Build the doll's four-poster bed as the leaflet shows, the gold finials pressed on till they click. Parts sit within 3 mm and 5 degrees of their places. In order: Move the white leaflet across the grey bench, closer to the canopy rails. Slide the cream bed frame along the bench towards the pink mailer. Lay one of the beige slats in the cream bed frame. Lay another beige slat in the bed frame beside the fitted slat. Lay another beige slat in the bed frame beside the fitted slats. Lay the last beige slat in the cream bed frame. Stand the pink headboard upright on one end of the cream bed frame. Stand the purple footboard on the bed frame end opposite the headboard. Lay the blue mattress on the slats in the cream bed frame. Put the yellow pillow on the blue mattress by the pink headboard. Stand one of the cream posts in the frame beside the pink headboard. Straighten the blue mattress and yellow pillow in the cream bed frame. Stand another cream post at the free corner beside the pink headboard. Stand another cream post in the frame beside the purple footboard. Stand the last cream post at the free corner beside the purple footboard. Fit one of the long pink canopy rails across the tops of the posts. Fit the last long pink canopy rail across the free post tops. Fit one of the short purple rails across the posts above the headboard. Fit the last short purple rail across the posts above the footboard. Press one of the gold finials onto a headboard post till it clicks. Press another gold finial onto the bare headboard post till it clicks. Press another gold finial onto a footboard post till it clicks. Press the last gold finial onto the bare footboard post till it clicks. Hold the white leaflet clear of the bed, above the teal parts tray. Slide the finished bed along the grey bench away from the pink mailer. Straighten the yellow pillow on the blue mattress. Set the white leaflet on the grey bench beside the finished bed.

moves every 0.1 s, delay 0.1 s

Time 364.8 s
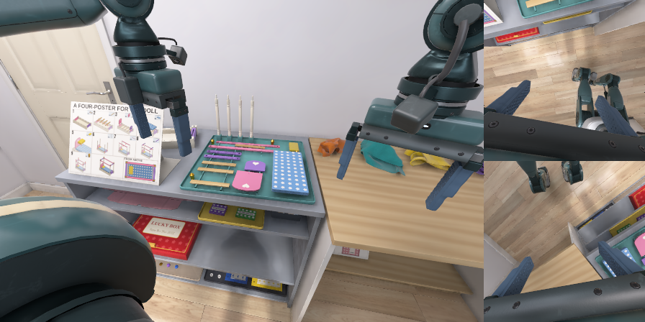C533 R552546305500600500418500558110e597504246 L460538329500600501582500443110e395497294 E535533

hold
R500497500 L500497500
R500490500e500491500 L500491500e500491500
R500484500e500483500 L500484500e500483500
R500483500e501481500 L500483500e499481501
R500489500e501487500 L500488500e500487500
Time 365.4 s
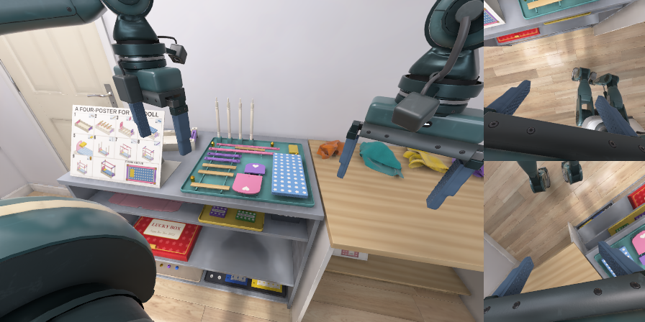C533 R552546305500600500418500558110e597504246 L460538329500600501582500443110e395497294 E535533

hold
hold
L500500500
R500499500
L501500502501500499500
L503501506503499497500
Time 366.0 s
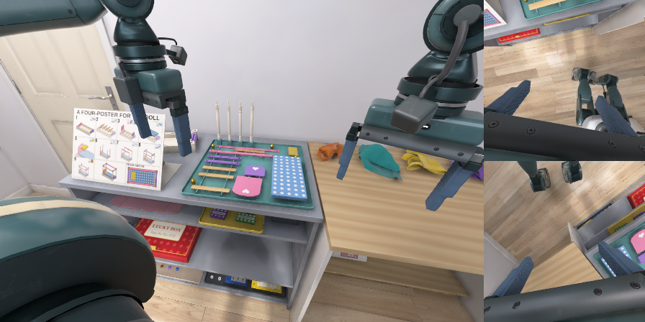C533 R552546305500600500418500558110e597504246 L460538329500600501582500443110e395497293 E535533

L504502510505499495500
L505501514506499494500e496505499
L507500518508498492500e496505498
L508500521510498491500e494508499
L510499524512499489500e493511500
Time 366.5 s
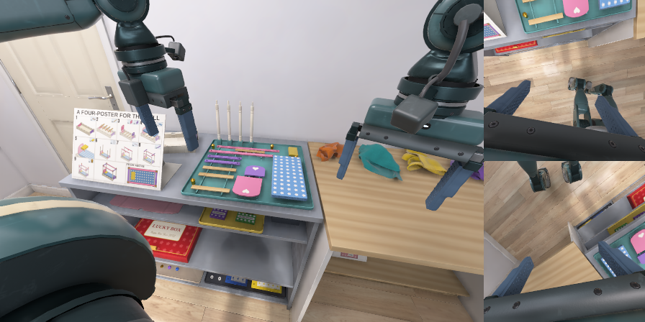C533 R552546305500600500418500558110e597504246 L462538335509599510583498445110e393499293 E535533

L511497527513499488500e493512500
L513494530515499487500e493514500
L514491532517499485500e493516501
L516487533518500484500e491518501
L517482533520501483500e493518502
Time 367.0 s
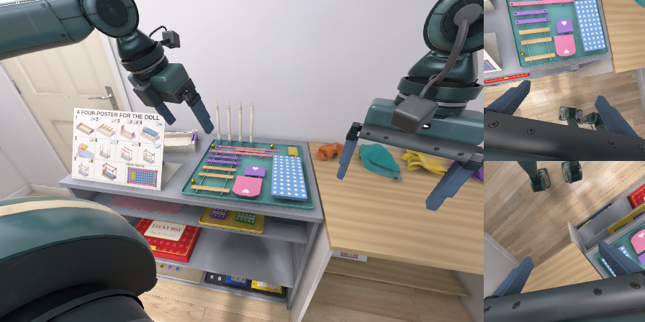C533 R552546305500600500418500558110e596504246 L468536350531589535583493445110e389506293 E535533

L518478532521502483500e493520503
L520472530523503482500e494521505
L522467527524504481500e495521506
L523462522526506481500
L523457515527508481500
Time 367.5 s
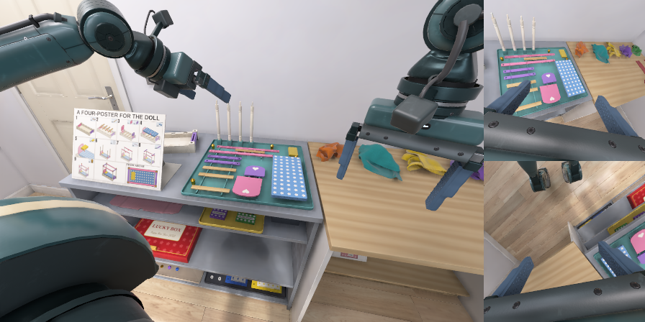C533 R552546305500600500418500558110e597504246 L480521368559550563577490436110e386519297 E535533

L522451509530510481500e499523509
L517446504533509484500e500522510
L511444499535507487500e502518510
L508446492535507490500e503514509
L508451484535508493500e503513509
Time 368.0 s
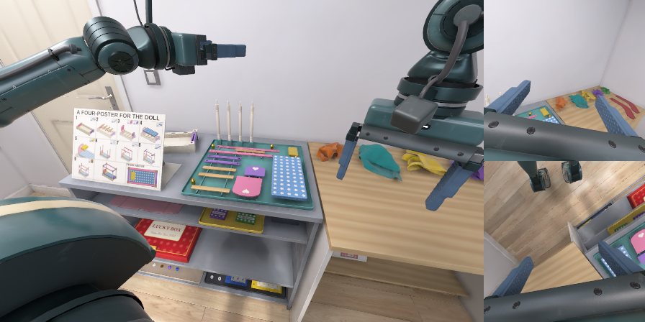C533 R552546305500600500418500558110e597504246 L488494370576491564565512425110e386529302 E535533

L509456476536508495500
L511461468537510497500
L514470461537511499500
L516481456536512502500e507508513
L518491452536512505500e508507514
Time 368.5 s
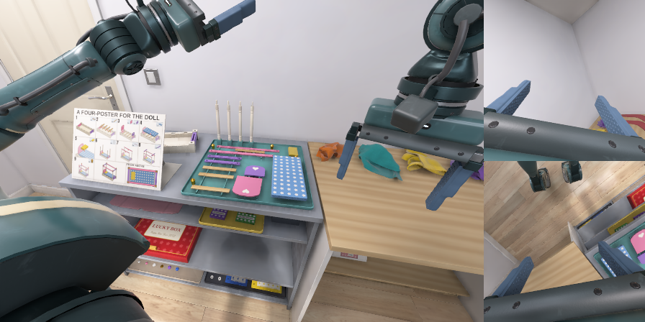C533 R552546305500600500418500558110e597503246 L495474354584454530553557437110e389534308 E535533

L520503451536512509500
L521513452536512511500
L521524457535511514500e512503515
Re500498500 L519533462534511516500e511498512
L517540470533509518500e511496511
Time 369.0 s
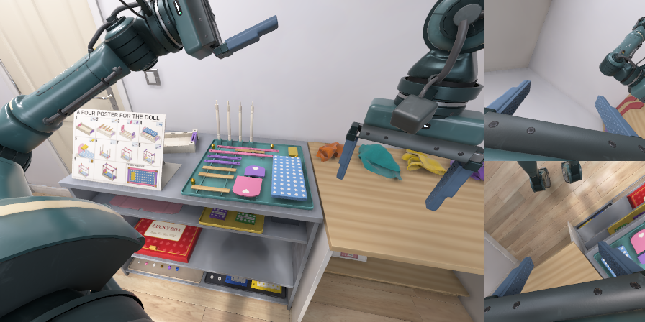C533 R552546305500600500418500558110e597504246 L504479331593466487530592474110e394536314 E535533

Re499500500 L515546477533508521500e511495512
L513550487531505523500e512494511
L508549496529503523500e510493509
L504548505527501523500e510493509
L500545513526499523500e510491508
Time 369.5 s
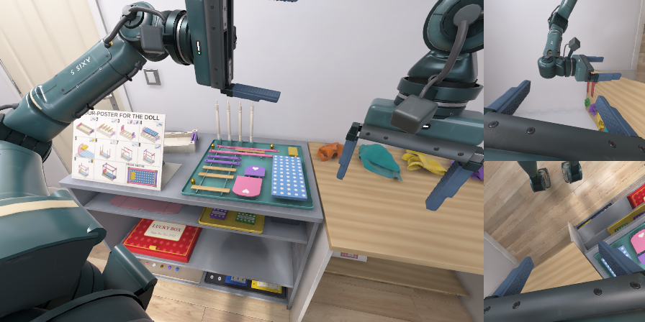C533 R552546305500600500418500558110e596503246 L512505322593522470489594533110e400532320 E535533

L496541519524497523500e509491507
L492535524523495523500e509489506
L489529528522494522500e509490506
L487523530520493520500e509489505
L485517531518492519500e506488503
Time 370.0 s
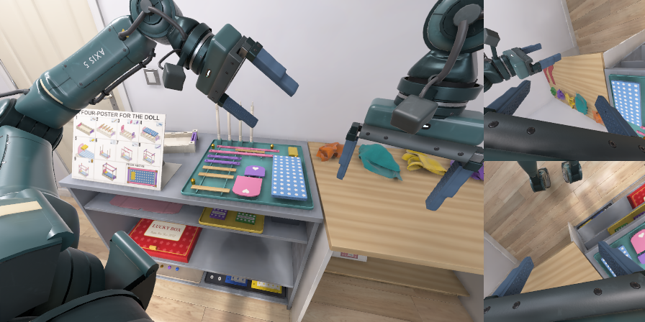C533 R552546305500600500418500558110e596503246 L509523332577563492455564562110e404528323 E535533

L483511530517491517500
L482507528516491516500
L483504526514491514500
L484500524513491512500
L484498521511491510500e503492500
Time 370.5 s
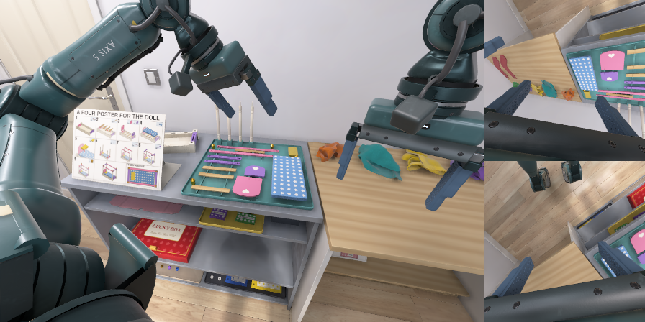C533 R552546305500600500418500558110e596503246 L500529348553581524430526567110e408524325 E535533

L486496517509492509500e502490499
L488496514508494507500
L490496511507495506500
L492497508505496504500
L496497505503497502500
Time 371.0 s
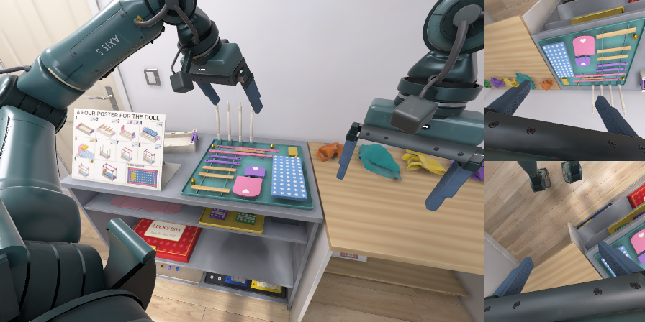C533 R552546305500600500418500558110e596503246 L493528356536582544419504559110e409520325 E535533

L498499502
hold
hold
hold
B501503501
B502506503
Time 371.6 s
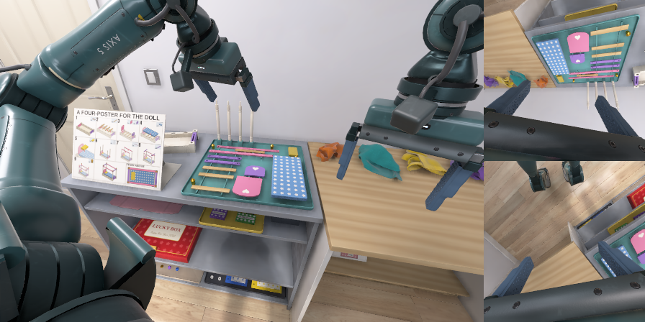C533 R552546305500600500418500558110e596503246 L491527358533582547418500557110e409520325 E535533

B504509505
B505511507
B506514508
B507516509
B509519511
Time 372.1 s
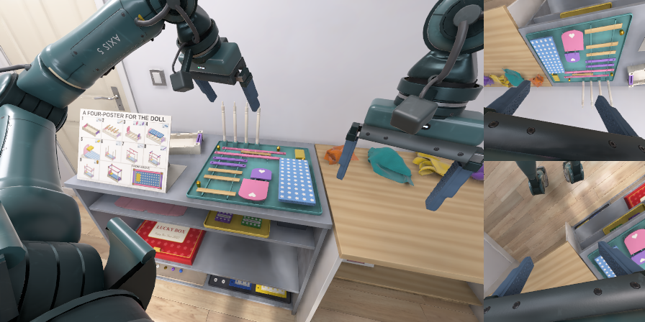C533 R552546305500600500418500558110e597503245 L491527358533582547418501557110e410520324 E535533

B510522513
B510525514
B511527515
B512528516
B513530517
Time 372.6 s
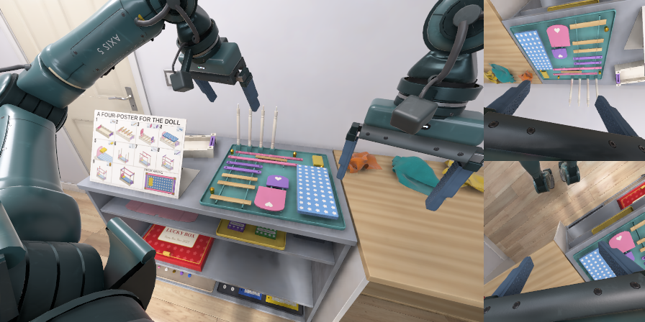C533 R552546305500600500418500558110e596503246 L491527358533582547418501557110e409520325 E535533

B514533518
B515534519
B515536520
B515537521
B516538522
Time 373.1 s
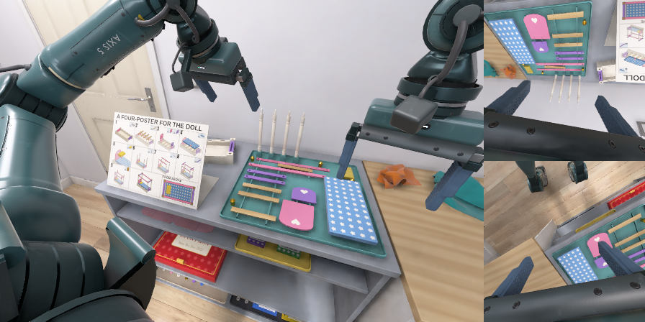C533 R552546305500600500418500558110e596503246 L491527358533582547418501557110e409520325 E535533

B517539522
B517540522
B517540523
B517540523
B517541523
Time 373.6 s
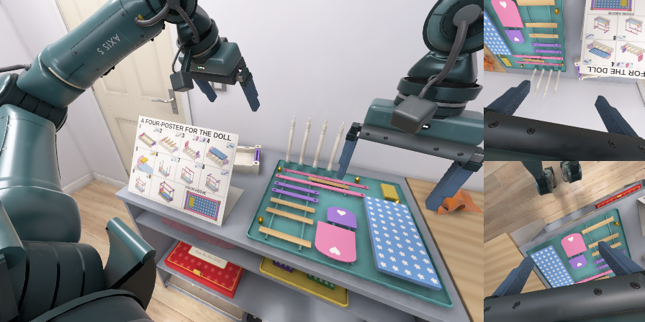C533 R552546305500600500418500558110e598503243 L491527358533582547418501557110e411520323 E535533

B517541523
B517541523
B516539522
B516539522
B516538521
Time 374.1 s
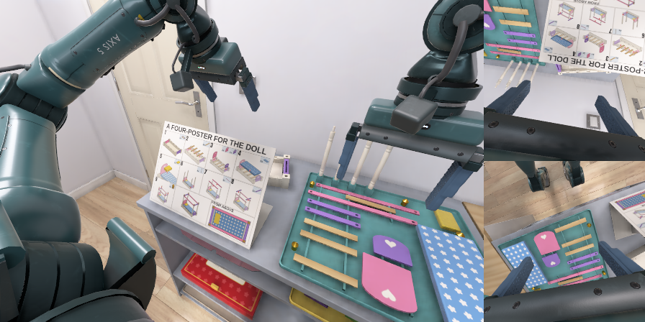C533 R552546305500600500418500558110e598503243 L491527358533582547418501557110e411520323 E535533

B516537521
B515536520
B515534520
B514532518
B513530517
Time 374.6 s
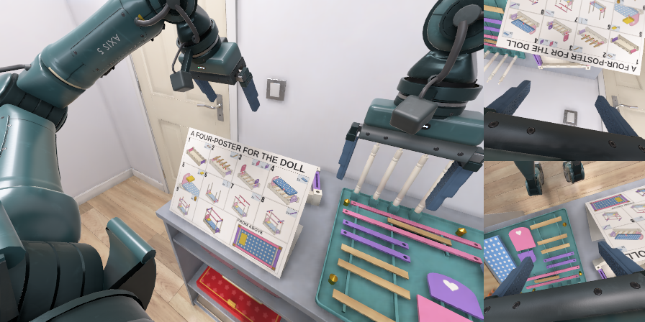C533 R552546305500600500418500558110e597503246 L491527358533582547418501557110e409520324 E535533

B512529516
B511527515
B510524514
B509521512
B508519511
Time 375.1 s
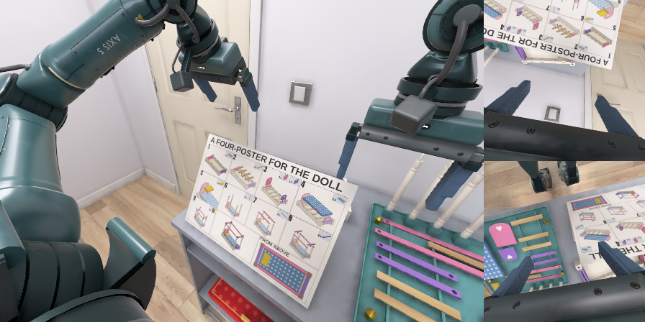C533 R552546305500600500418500558110e597503244 L491527358533582547418501557110e410520324 E535533

B507517509
B506514508
B505511506
B504508505
B503505503
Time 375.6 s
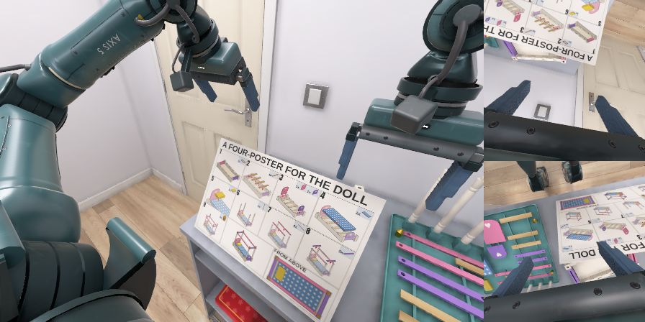C533 R552546305500600500418500558110e596503246 L491527358533582547418501557110e409520325 E535533

hold
hold
hold
hold
hold
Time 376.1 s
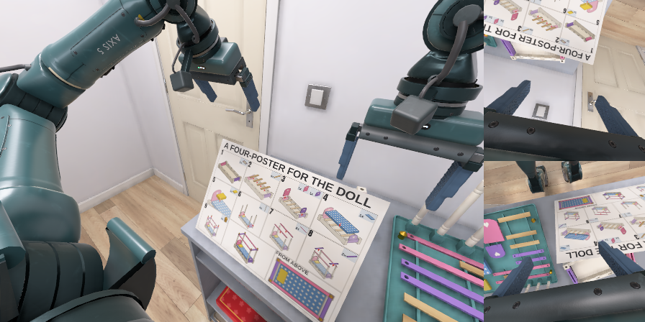C533 R552546305500600500418500558110e596503246 L491527358533582547418501557110e409520325 E535533

E495501
E474505
E443512
E410518
E387523
E381524
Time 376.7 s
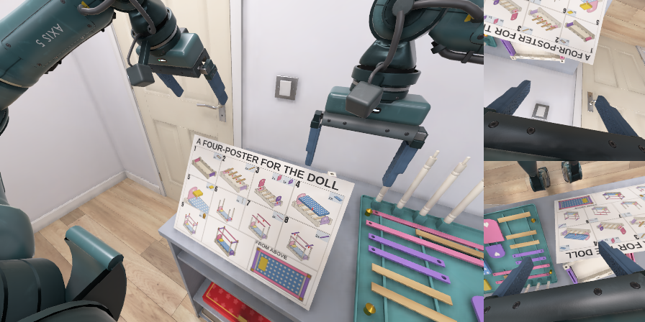C536 R531545317500600500407500536110e588502271 L459526353521582554406501535110e387519300 E521536

E394522
E424516
hold
hold
hold
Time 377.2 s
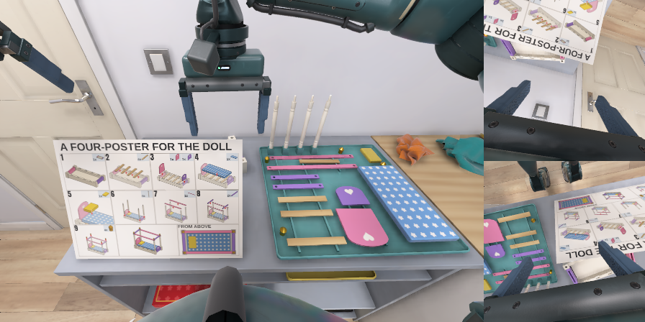C541 R488543324500600500400500491110e560500308 L408524325495582557400501490110e366516247 E495542

hold
hold
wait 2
R500498500
R500496500500503500500
R500496500500519500500
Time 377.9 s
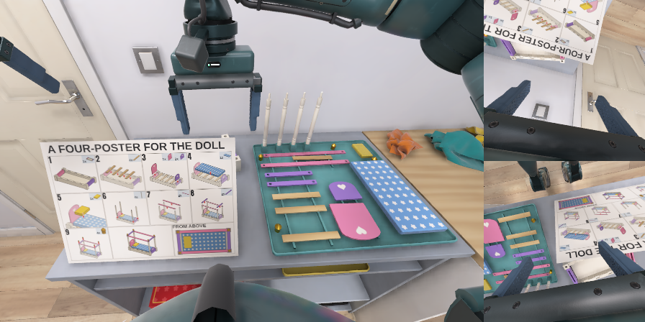C542 R487542324500600500400500492110e559499308 L407524324494582557401501489110e366516245 E494542

R500498500500536500500
R500500500500544500500
R500500500500546500500e500488493
R500500500500546500500
R499499500500543500496
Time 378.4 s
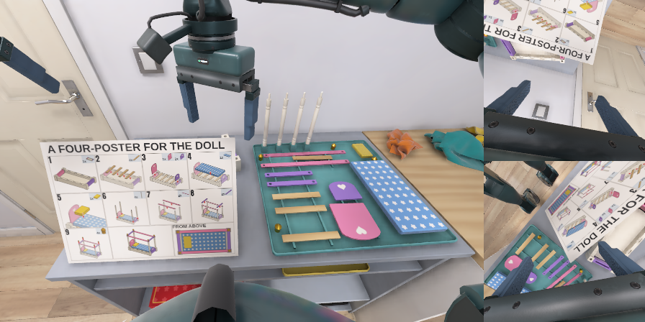C542 R487542324500600500417500556110e559496306 L407524324494582557401501489110e366516245 E494542

R496501501498529501500
R493503503495515503492
R488505506492509506500
R484506508491510507492
R481507508490511508500
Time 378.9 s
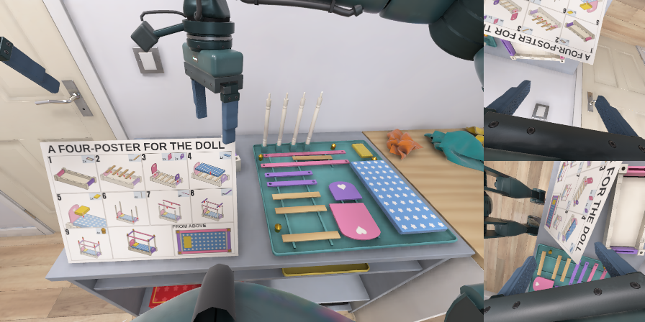C542 R482543326492599490448505585091e556497307 L407523324494582557401501489110e366516245 E494542

R481507508489511508491
R481506509488512509500
R480506509488512509492
R480506509489512508500
R480506509489512508491
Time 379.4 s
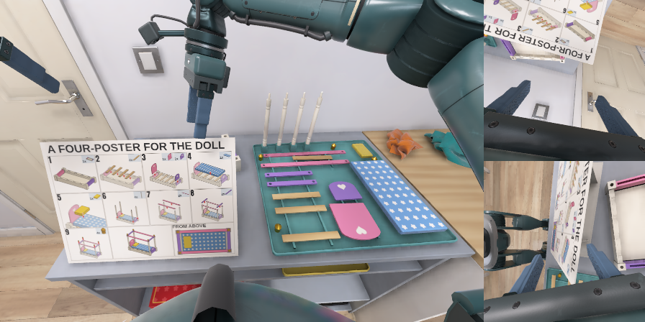C542 R472547331474593473466517593074e552506311 L407523324494582557401501489110e366516245 E494542

R480506510489512509500
R480506510489512509492e493514505
R480506510489512508500
R480505510488513508492
R480505510488513509500
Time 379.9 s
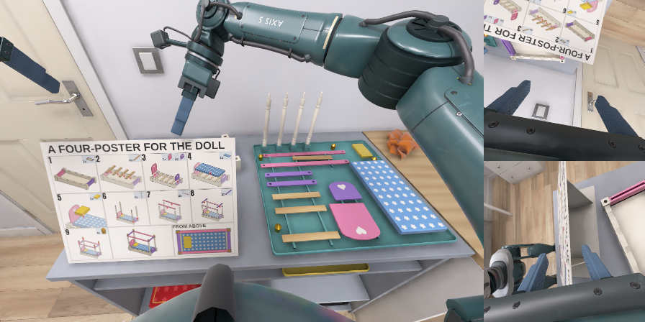C542 R461550336453580463484534593049e547514314 L407524324494582557401501489110e366516245 E494542

R480505510489512509492
R480507509490511508500
R479508507491510507500
R481510502493507505500
R485510498497504503500
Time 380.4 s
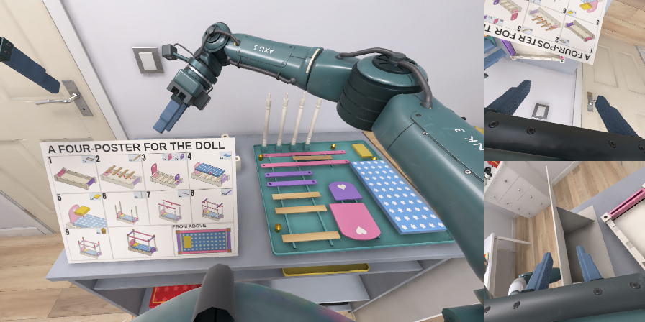C542 R450553340436566460495549587041e544523315 L407524324494582557401501489110e366516245 E494542

R492507497499502501500
hold
hold
hold
R497502492
R493504484
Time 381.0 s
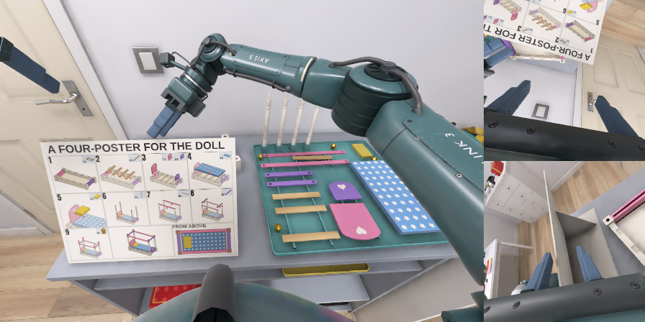C542 R448555339435565461497550587041e544525316 L407524324494582557401501489110e366516245 E494542

R489509483
R487512487
R486514489
R488511492
R493506496
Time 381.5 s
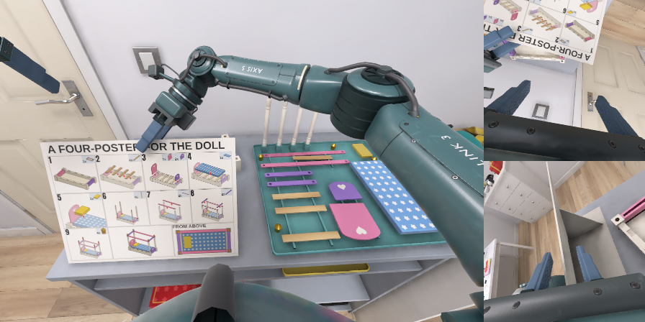C542 R442560332435565460497550587041e543526316 L407524324494582557401501489110e366516245 E494542

R498502499
hold
R500500500500500500460
hold
R500500500
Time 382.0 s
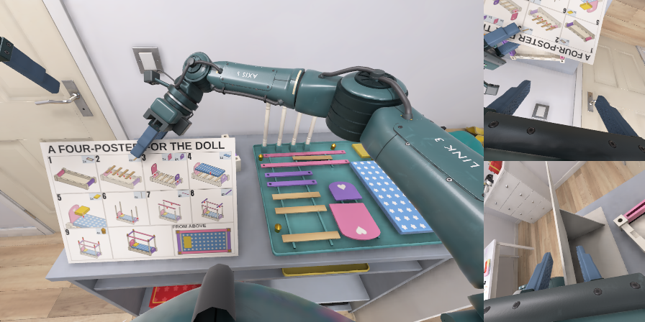C542 R441562331435565460496550587040e542527316 L407524324494582557401501489110e366516245 E494542

hold
hold
hold
hold
hold
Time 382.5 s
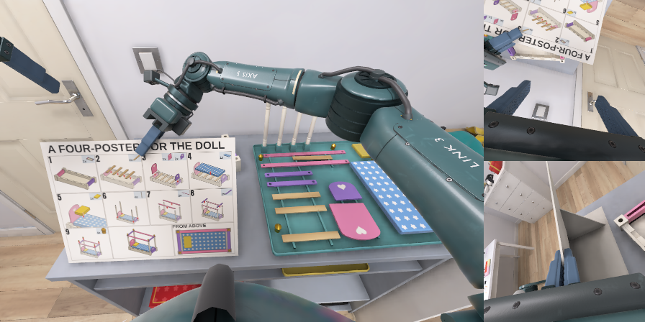C542 R441562331435564460496550587003e541527316 L407524324494582557401501489110e366516245 E494542

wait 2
R500491500
R502480500
R510469500
R521466499
R536473499e535483500
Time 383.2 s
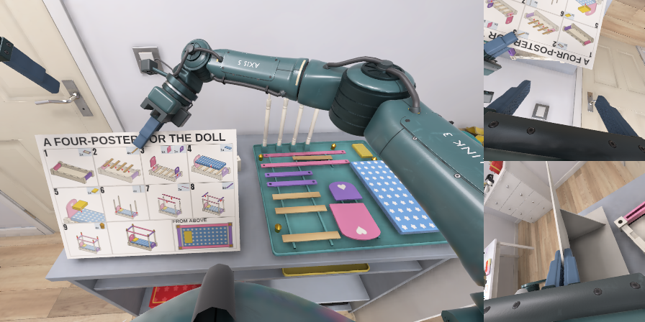C542 R444553331435565461497549587003e546521315 L407524324494582557401501489110e366516245 E494542

R548484498499499501500
R553491498
R554492498
R554493497
R555493497
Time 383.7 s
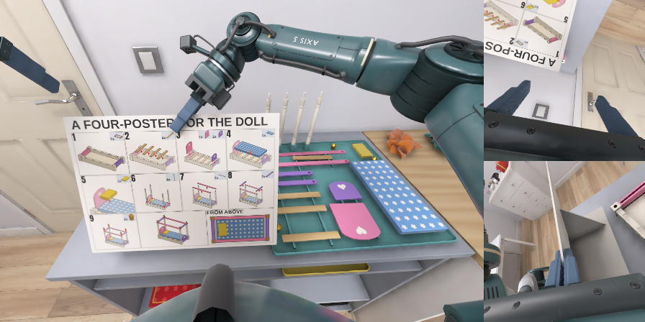C542 R469546330435565460496549587003e572519313 L407524324494582557401501489110e366516245 E494542

R555493498500499500500e544498485
R555494499
R555495500
R554495502
R554496503
